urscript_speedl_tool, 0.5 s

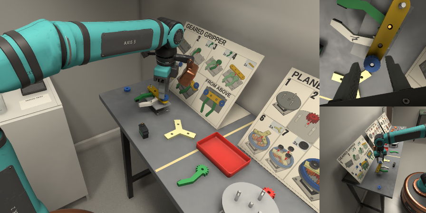R 30 464 699, -1 100 0, 33 0 94, 42. Camera 568, 2 61 79, 100 -3 0

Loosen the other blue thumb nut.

speedl(in_tool([-0.002, 0.000, 0.014, 0.00, 0.00, 0.01]), a=5)
rq_move(157)
